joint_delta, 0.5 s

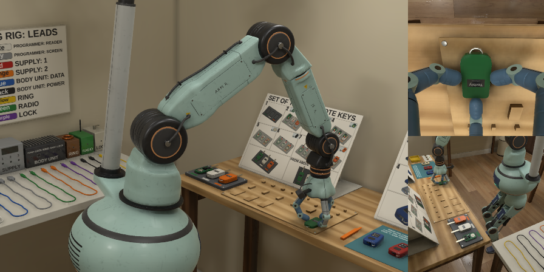R joints 1 41 105 0 26 -80, 474 -10 5, 0 0 -100, 20 98 0, 40, tips 0 -29 133, 25 14 133, -24 14 133. Torso joints 287. Base. Camera -509 -1327 770, 40 87 -30, 91 -41 2

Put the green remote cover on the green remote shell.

R500492502500506500484t500504498i496498498m503498498 B500500500
